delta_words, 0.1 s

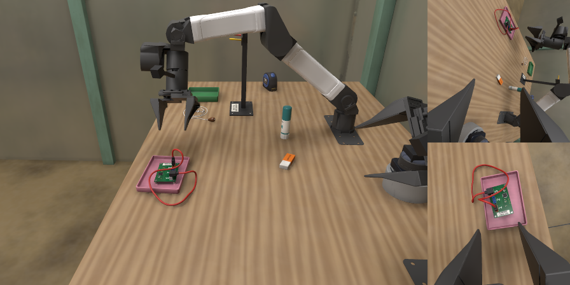R -110 353 730, -4 87 -49, -100 0 9, 61. L 234 262 441, -59 56 58, -8 -76 65, 75. Camera 455, -1 48 88, 100 2 0

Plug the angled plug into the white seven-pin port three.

done
